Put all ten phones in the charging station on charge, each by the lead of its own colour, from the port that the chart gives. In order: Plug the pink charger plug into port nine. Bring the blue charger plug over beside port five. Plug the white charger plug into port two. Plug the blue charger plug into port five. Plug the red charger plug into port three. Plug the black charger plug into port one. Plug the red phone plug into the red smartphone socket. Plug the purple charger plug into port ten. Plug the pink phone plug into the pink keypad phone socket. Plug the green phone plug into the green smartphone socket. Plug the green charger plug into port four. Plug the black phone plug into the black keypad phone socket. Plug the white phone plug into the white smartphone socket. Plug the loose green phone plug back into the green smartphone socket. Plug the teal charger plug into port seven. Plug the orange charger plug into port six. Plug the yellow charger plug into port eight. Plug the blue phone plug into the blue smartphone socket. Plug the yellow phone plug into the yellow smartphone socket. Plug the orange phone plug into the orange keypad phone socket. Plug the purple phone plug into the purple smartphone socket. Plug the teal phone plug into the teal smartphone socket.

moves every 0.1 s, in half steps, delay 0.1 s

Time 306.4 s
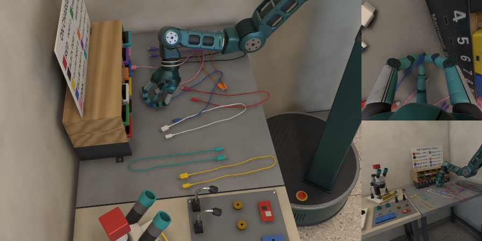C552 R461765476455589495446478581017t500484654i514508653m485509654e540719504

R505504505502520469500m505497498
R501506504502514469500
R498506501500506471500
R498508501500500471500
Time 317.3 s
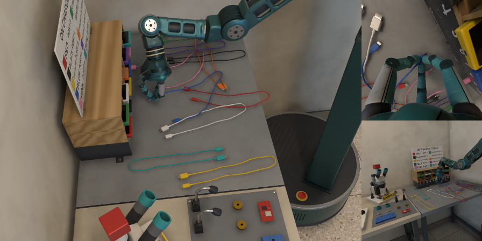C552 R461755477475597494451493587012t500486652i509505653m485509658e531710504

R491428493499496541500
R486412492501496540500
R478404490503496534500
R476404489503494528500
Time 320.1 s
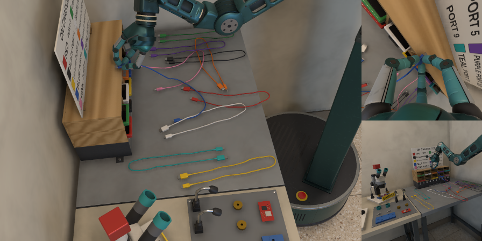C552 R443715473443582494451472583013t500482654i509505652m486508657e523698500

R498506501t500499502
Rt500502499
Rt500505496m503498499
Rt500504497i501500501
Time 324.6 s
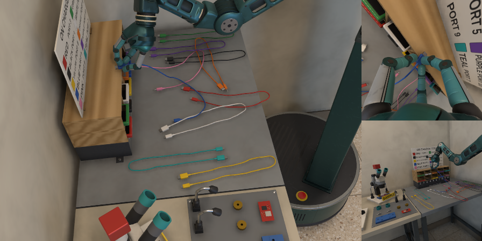C552 R443716473443582494451472583016t500480652i509505652m484509654e523698500

R502502501499500512500i499500500
R502500501498500516500i492496496
Ri491495495
Ri491495495
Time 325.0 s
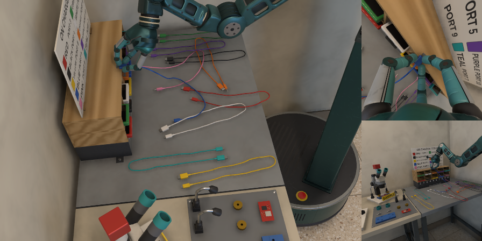C552 R443716473436577494454469583013t500480653i505503651m484509654e526702501

Ri491495494
hold
Rt500504500i499499499m506497499
Ri504503503
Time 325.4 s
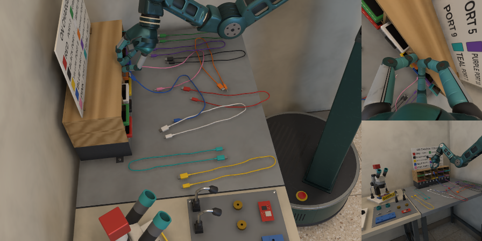C552 R443716473436577494454469583008t500482653i498499646m485508654e526702501

Ri506503504
Ri505503503
hold
hold
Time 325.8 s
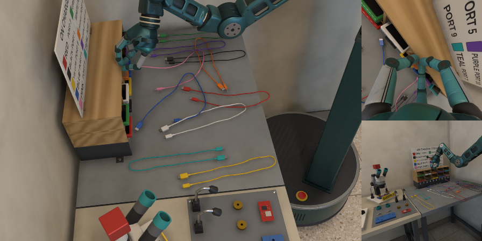C552 R443716473436577494454469583005t500484653i503502649m489506653e526702501

hold
hold
hold
hold
R523498500500498506500t500502500i509505503m499501500
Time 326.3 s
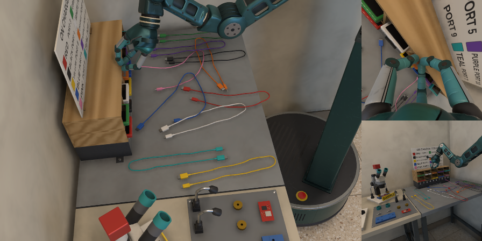C552 R443716473436577494454469583006t500484653i504502650m489506653e526702501

R549498501499498512500
R571508497496496520500
R577518491495494524500
R576538480497490518500
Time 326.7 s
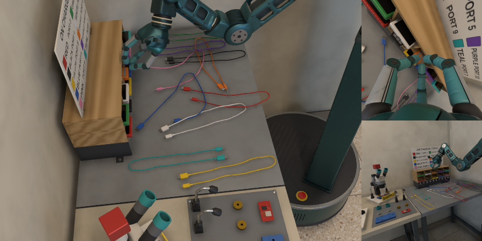C552 R453716472429569491455465582011t500486653i512507652m488507653e538716501

R566554471499488510500
R552570465500488500500
R541578464502488492500
R526580466504488487500
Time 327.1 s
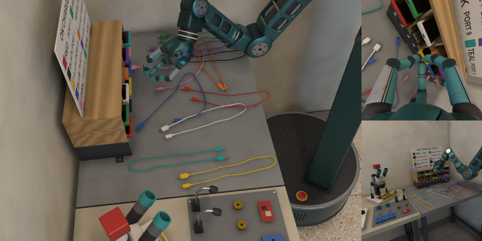C552 R466728466426566484451463579012t500486653i513507653m488507653e551726501

R514580471505490483500
R507570475504492485500
R504558480503496488500
R501532490502498494500
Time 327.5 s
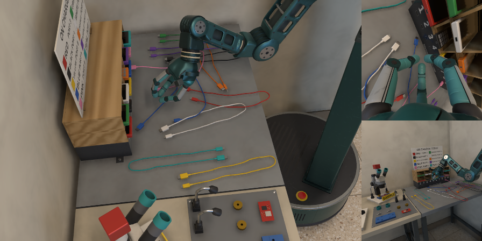C552 R470744460435573482442466574012t500486653i513507653m488507653e553727500

hold
hold
hold
R500500500
hold
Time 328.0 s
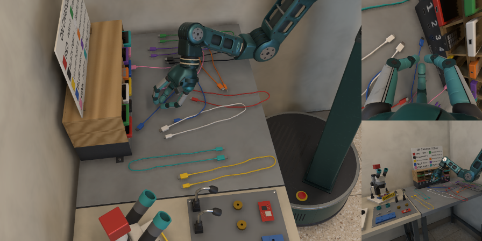C552 R470747459436575482441467574012t500486653i512507653m488507653e553727500

hold
hold
hold
Ri499500500
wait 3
R500502500
R500508500
R500514500e502512501
R500510500e500514500
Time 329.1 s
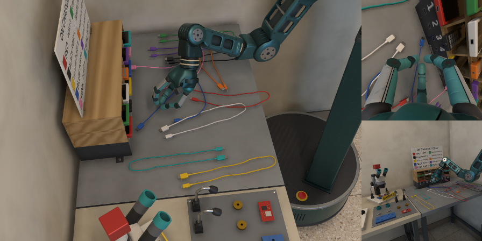C552 R470749459436575482441467574011t500486653i512507653m488507653e554728500

hold
hold
R500500500
hold
hold
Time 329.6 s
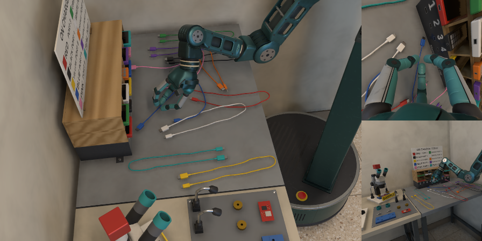C552 R470749459436575482441467574011t500486653i512507653m488507653e553729500

R488504505499494502500
R472510511500486506500
R467512515499472512500
R473512515497458518500
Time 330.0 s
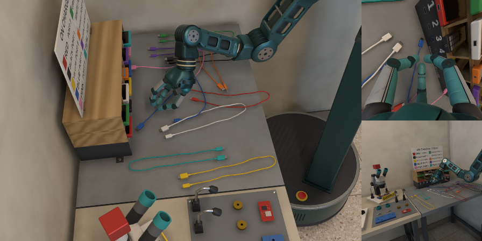C552 R465751460435572475435464567011t500486653i512507653m488507653e551728502

R478508512494452521500
R480508511492452521500
R480508511489452518500
R478510511485452515500
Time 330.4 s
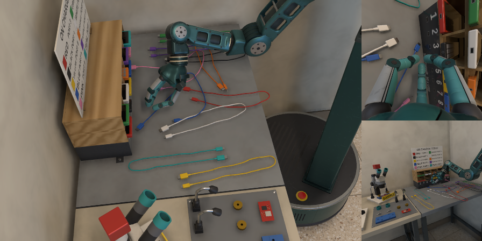C552 R461752462439560448421457544011t500486653i512507653m488507653e546725507

R474510511485462510500
R470510512489474503500
R476506510494484500500
R491502504498494499500
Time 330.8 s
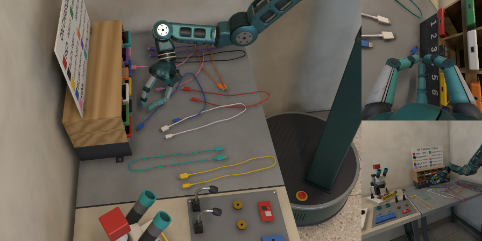C552 R455754464450552431415457529011t500486653i512507653m488507653e536717511

hold
hold
Rt500496500i502501500m497502500
Rt500496499
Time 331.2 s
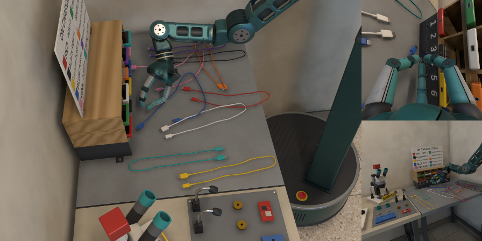C552 R456754464450552431415457530014t500484653i513507653m487508653e535717511

hold
Rt500495500m497502500
Rt500494501
Rm497502500
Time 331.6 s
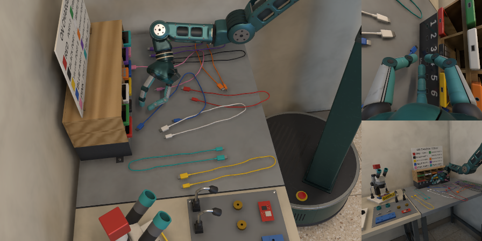C552 R456754464450552431415457530021t500478652i514508653m484509653e535717511

Rt500498500m497502500
hold
Rm498501500
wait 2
R493512481
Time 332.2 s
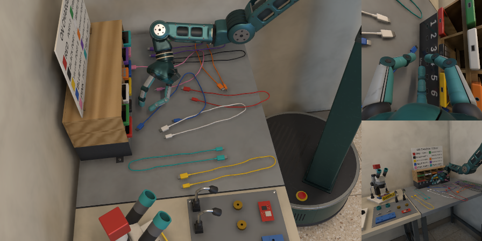C552 R456754464450552431415457530025t500476652i514508653m480511653e535717511

R486526463501500498500
R482532453501502498500
R483530456
R488524470
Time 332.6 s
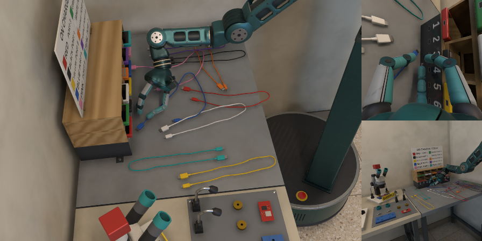C552 R452760455450553431414458530025t500476652i514508653m480511653e531712506

R493518488
R497516497
R499514498
R499510498502500499500
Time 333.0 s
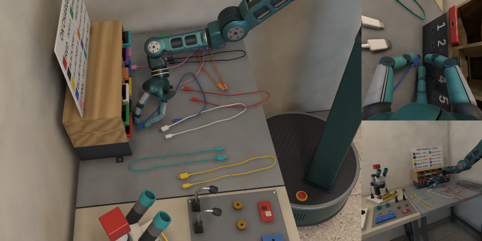C552 R451763454450553431415458530025t500476652i514508653m480511653e528709505

R499506498
R498502499500500500500
hold
hold
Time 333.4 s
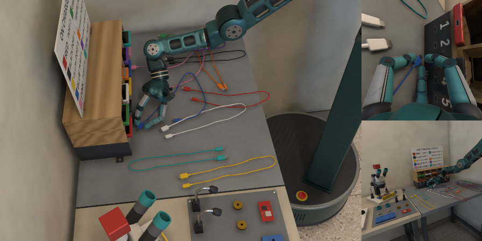C552 R451765453450553432414458530025t500477652i514508653m480511653e528707505

R500500500
Rt500499501
hold
Rm509495500
Rt500511500
Rt500512501
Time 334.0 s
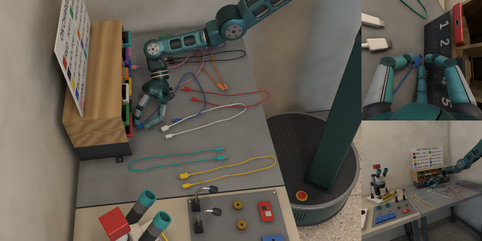C552 R451765453450553432414458530016t500482653i514508653m487508653e528707505

Rt500512499
Rt500507498m505497498
Rt500505495m508496496
Rt500502495m511494495
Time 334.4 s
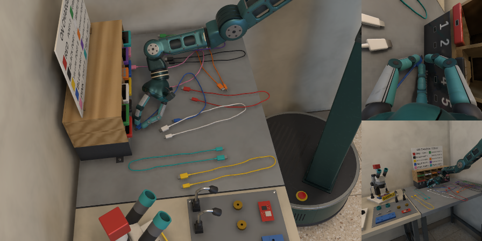C552 R451764453450553432414458530014t500486653i514508653m487508654e528708505

Rt500499495m513493493
Rt500499496m512493493
Rt500499499m511494493
hold
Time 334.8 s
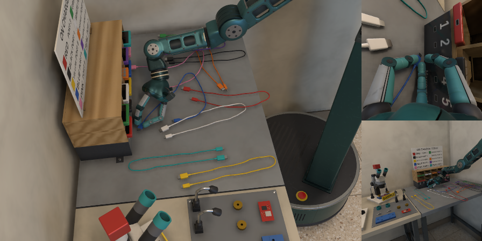C552 R451765453450553432414458530012t500482650i514508653m492504651e528708505

hold
hold
R507500504503510497500
R512500510506522493500
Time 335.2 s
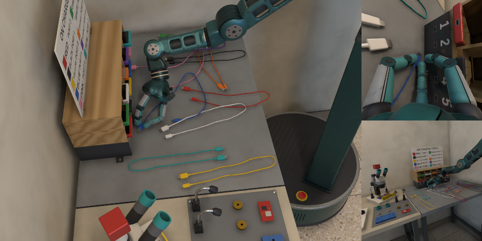C552 R451764454449554434415458532010t500481650i514508653m496502649e530710505

R518502511508526492500
R515498513508526494500m490506506
R515498513506526493500
R516498511507526491500
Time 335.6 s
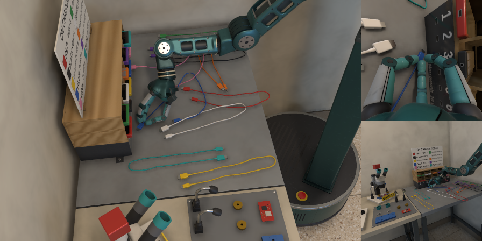C552 R454765457440561448420461546011t500484649i514508653m493504651e540720504

R514500510508526488500
R511500512508526486500
R511500512511526484500
R511498512509526484500
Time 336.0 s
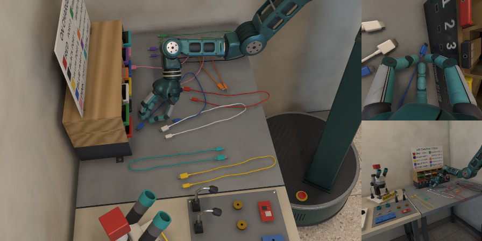C552 R457765460438570464426465558013t500484649i514508653m489506652e544723503

R511498512509526482500
R511500512509524482500
R509500511508524479500
R509500513507526477500
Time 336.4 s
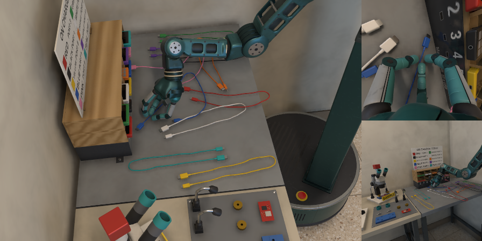C552 R460765463444580480434471569013t500484649i514508653m489506652e544723501

R509498513505528474500
R511500513505526474500
R511500513505526474500
R509500511506524473500
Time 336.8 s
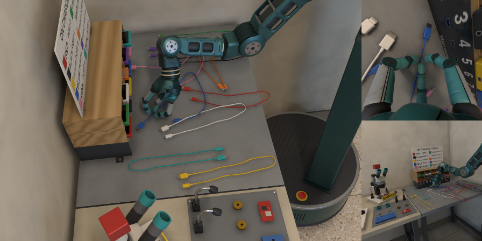C552 R462765466459591495445480581013t500484649i514508653m489506652e541720499

R502502507506516473500
R497502503504506472500
R494502500502500471500
R494502500501500473500
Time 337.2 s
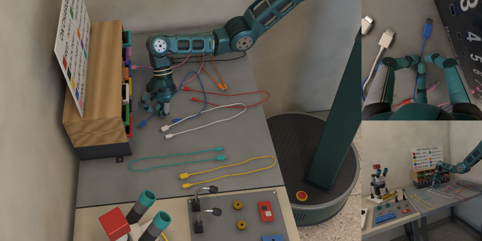C552 R462766467476597499446488584013t500484649i514508653m490506652e531710497

R498502499500500484500
hold
hold
Rt500497503m493504500
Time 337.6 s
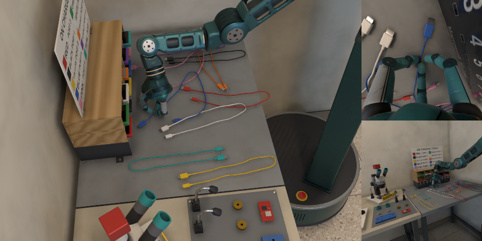C552 R462766467483599499446492583013t500484649i514508653m490506652e527704497

hold
hold
Rt500498502m496502501
Rt500497502
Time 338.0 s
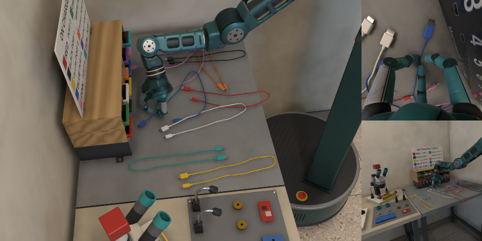C552 R462766467483599499446492583020t500481653i514508653m483510652e527705497

Rt500496502
Rt500495502
Rt500494501
Rt500493501
hold
Rt500496501m501500500
Rt500499501
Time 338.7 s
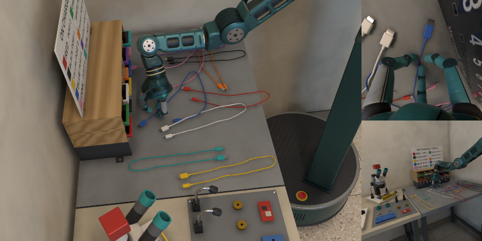C552 R462766467483599499446492584021t500478653i514508653m483510653e527705497

Rt500503500i498499500m503499500
Rt500505500m504497500
Rt500505500m505497500
Rt500505500
R499502502t500502499i496498498m503498498
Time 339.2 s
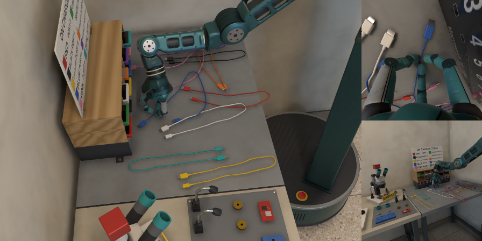C552 R463766467483599499446492583012t500484652i512507653m488507653e527705497

Rt500505498i491495496m507496496
Rt500502500i501500500m499500500
hold
R500488500t500499501m497502502e500488500
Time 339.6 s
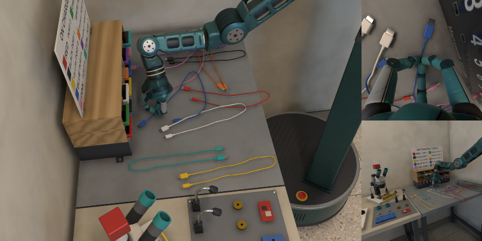C552 R462766467483599499446492583008t500487652i510506651m489506651e527705497

R500474500t500499501e500474500
R500464500e500462500
R500468500e500466500
R500480500e500478500
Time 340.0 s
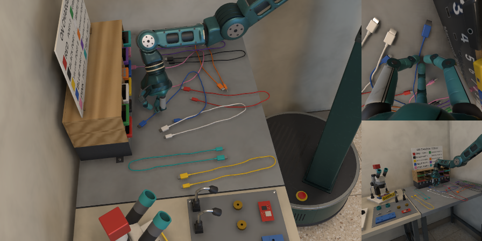C552 R462760467483599499446492583011t500486653i512507652m488507652e527698497

hold
hold
hold
hold
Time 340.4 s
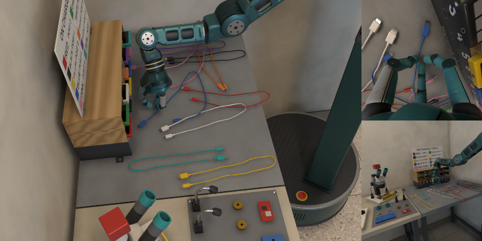C552 R462759467483599499446492583011t500486653i512507652m488507652e527697497

R500486500498498506500
R500474500496496515500
R504478501492488527500
R505490504490480537500
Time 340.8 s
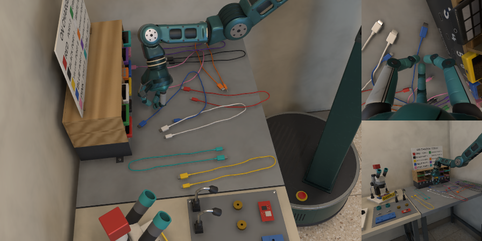C552 R462755467470595493442487580011t500486653i512507652m488507652e532704498

R503494503487468540500
R501494502486458542500
R499494502489452538500
R497496503490452537500
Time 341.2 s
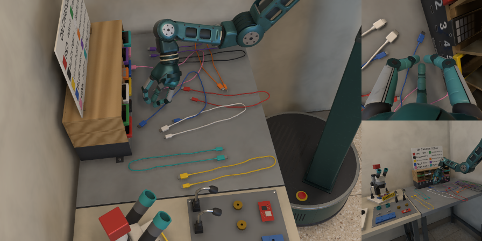C552 R462754467450583475428476565011t500486653i512507652m488507652e542714503

R494494500489450532500
R492496500488450528500
R483498495488458520500
R477502493490468514500
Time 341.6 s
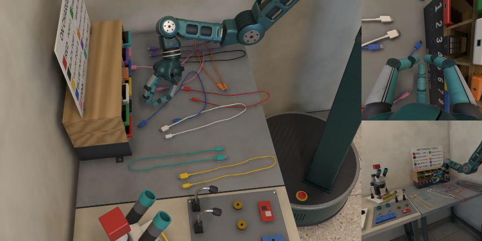C552 R459752465448568448415464538011t500486653i512507652m488507652e540714507

R483500495
R494500498499494502500
hold
hold
